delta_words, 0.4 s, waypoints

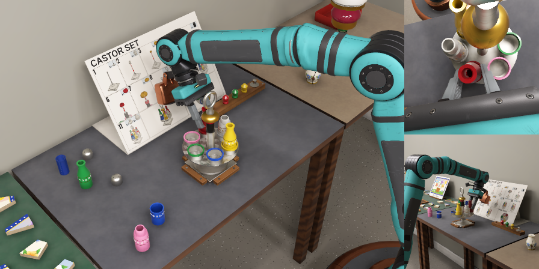R -8 886 1069, 35 88 -34, -70 0 -72, 35. Camera 1009, -1 66 75, 100 2 0

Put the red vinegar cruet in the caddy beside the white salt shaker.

R down 3 tipaway 0 close 7
